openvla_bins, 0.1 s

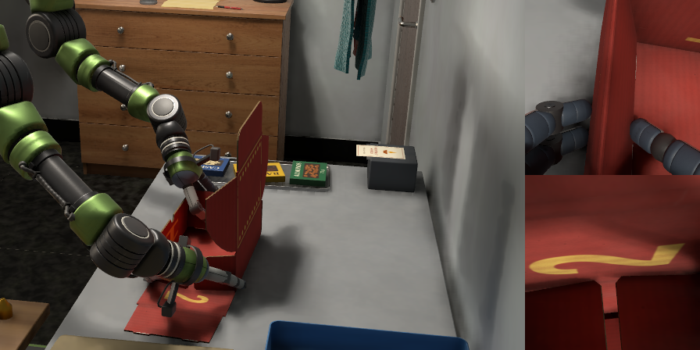R -124 182 1339, 8 30 95, -99 -12 12, 126, tips 0 -87 138, 12 77 144, -12 83 140. L -100 88 1537, 50 85 14, -18 26 -95, 28, tips 0 21 141, 12 -24 144, -12 -24 144. Camera 1486, 3 -92 -38

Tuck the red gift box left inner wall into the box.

128 128 128 128 128 128 255 128 127 128 128 130 127 128 129 128 128 129 129 133 129 126 53 128 128 128 128 128 128 128 128 127
